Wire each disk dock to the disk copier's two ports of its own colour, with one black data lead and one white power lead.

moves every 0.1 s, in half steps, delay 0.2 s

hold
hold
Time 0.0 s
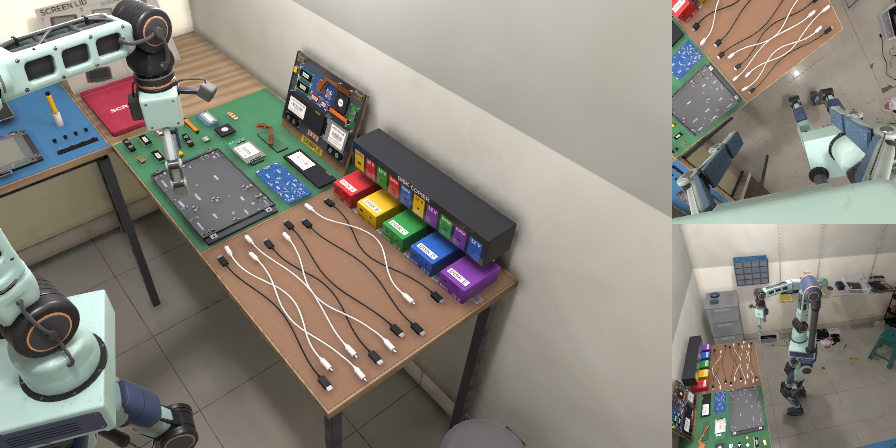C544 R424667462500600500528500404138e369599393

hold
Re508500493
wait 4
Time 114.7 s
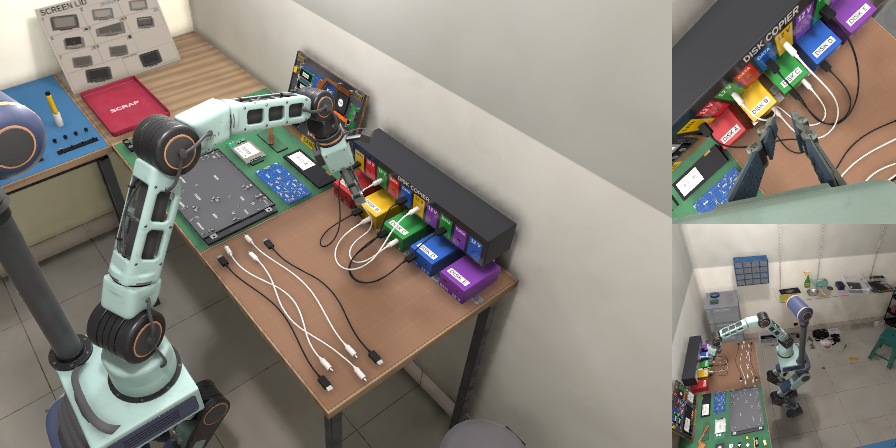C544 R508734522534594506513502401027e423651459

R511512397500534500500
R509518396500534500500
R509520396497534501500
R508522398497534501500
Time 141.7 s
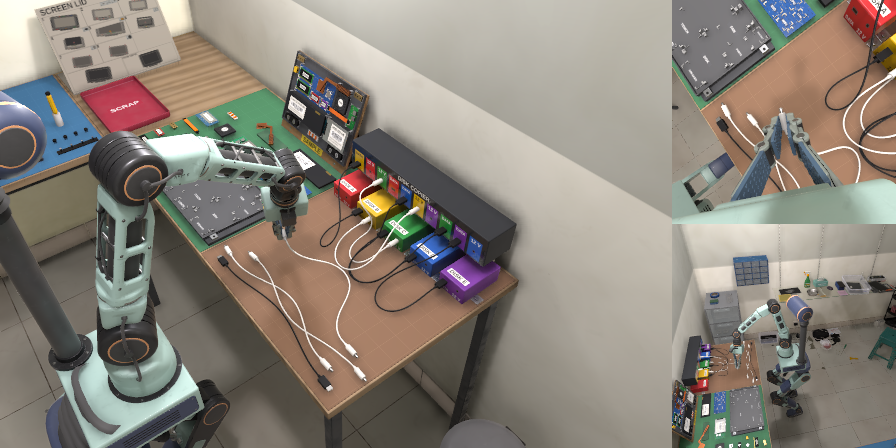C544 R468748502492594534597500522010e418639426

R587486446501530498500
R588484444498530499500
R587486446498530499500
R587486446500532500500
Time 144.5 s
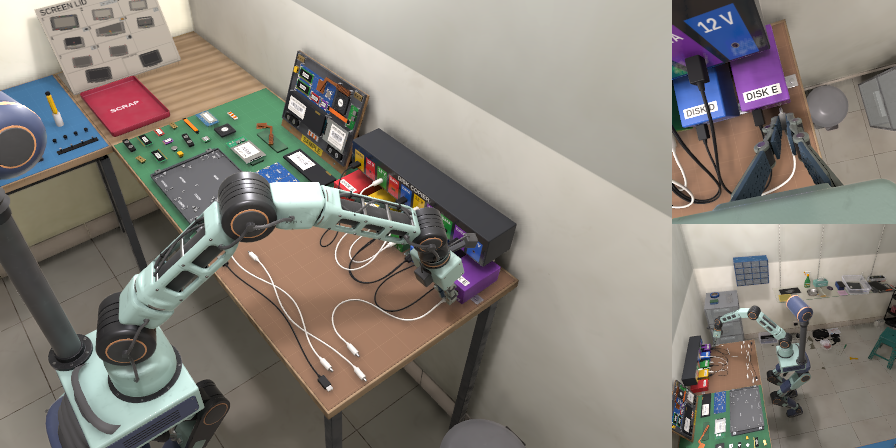C544 R559760465528594522560500420010e459663432

R506498505
R510500507
R513502510
R516500512
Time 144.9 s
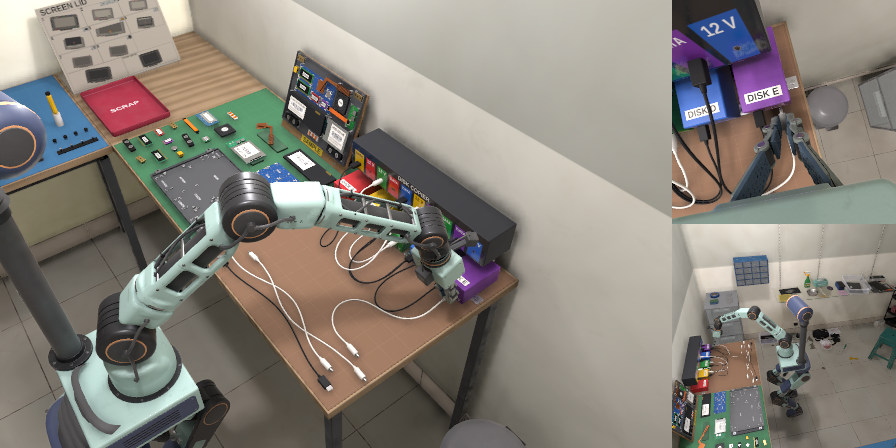C544 R560760466528594522561500420010e460664432

R519498516
R525498518
R521496516
hold
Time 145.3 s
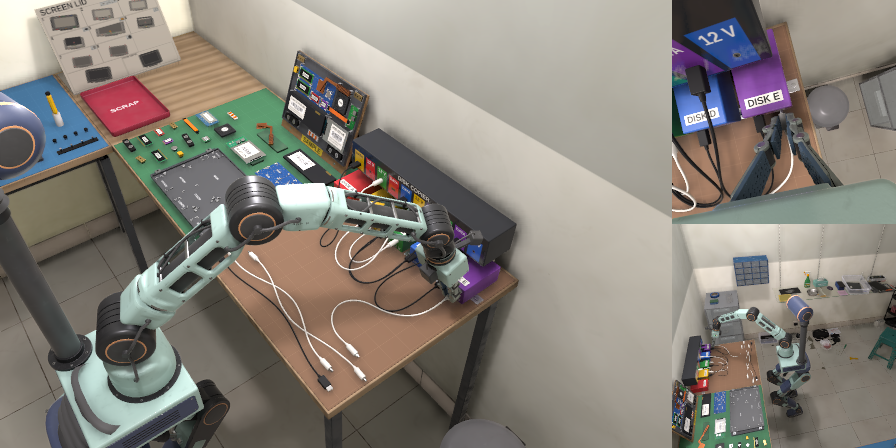C544 R561760467526594521561501420010e462667433

hold
hold
hold
R507496503
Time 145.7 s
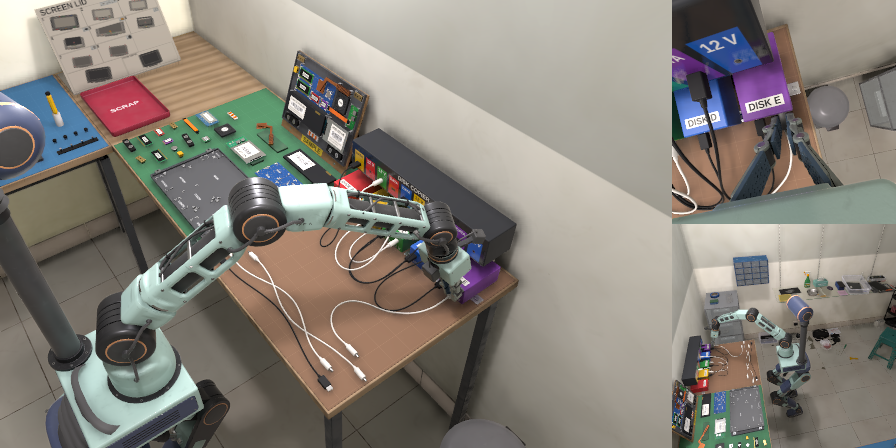C544 R562760468526594521561501420010e463668434

R498496499
R496496498
hold
hold
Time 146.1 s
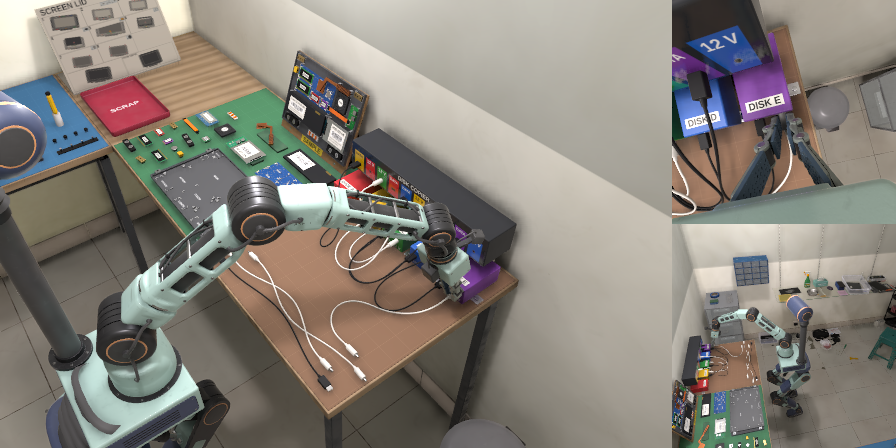C544 R562760468527594521560501420010e462667433

R500496500500500500511
hold
hold
hold
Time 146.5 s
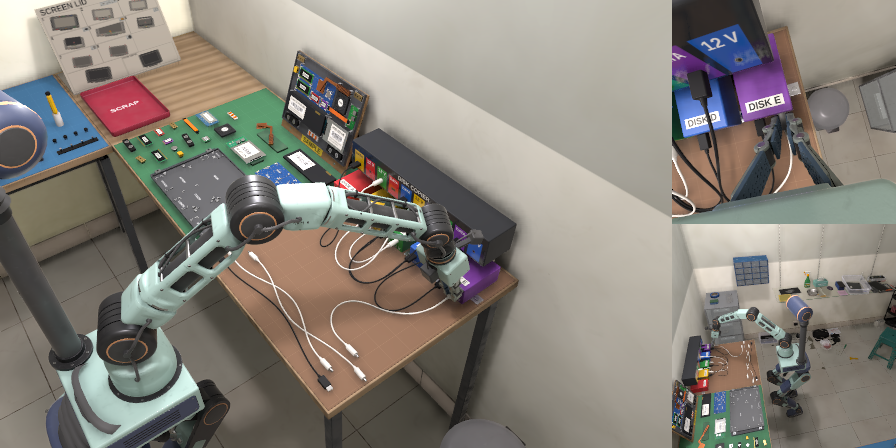C544 R562760468528594521560500420014e462666433

hold
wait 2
R497484496
R493466492500504500500
R486448487500518500500
